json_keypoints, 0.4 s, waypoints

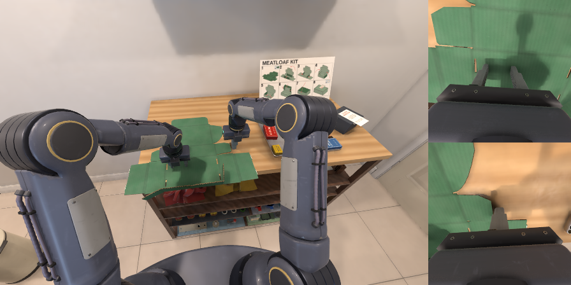R 568 -180 20, 1 0 -100, 0 -100 0, 0. L 501 79 16, 18 0 -98, -1 -100 0, 50. Base. Head -8 47. Camera 50 -12 624, 67 -9 -73, -14 -99 0
{"right": {"points": [567.8, -180.2, 139.8, 568.4, -170.0, 19.8, 568.5, -190.0, 19.8]}, "left": {"points": [478.9, 79.4, 134.2, 500.1, 44.2, 16.2, 501.1, 113.7, 16.1]}, "base": [0.0, 0.0, 0.000], "head": [-0.140, 0.821]}

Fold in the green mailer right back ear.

{"right": {"points": [568.8, -165.0, 149.1, 569.4, -154.7, 29.1, 569.4, -174.9, 29.1]}, "left": {"points": [478.6, 80.6, 120.7, 498.8, 45.4, 2.5, 500.4, 115.1, 2.6]}, "base": [0.1, -0.1, 0.000]}
